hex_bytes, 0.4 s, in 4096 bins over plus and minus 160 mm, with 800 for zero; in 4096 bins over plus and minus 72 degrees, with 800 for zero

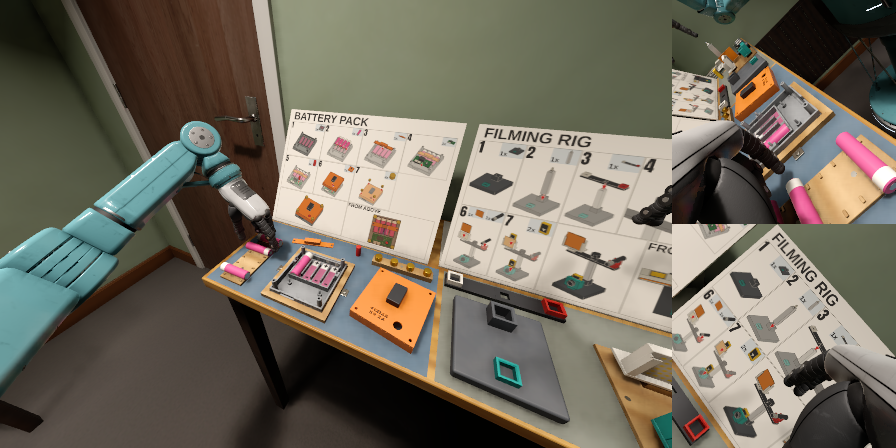R 419 172 199, 0 100 0, 20 0 98, 96, tips 15 -12 123, 21 106 124, 4 106 125. L -175 324 387, 0 100 0, -91 0 42, 53, tips 15 0 125, 15 -93 125, 6 -44 75. Base. Head 12 36. Camera 363, 0 58 81, 100 0 0

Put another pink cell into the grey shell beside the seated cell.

8008008008008008000008008008008008008008008008007FF7FE88A800800800730800800800800800800800800800800800800800800
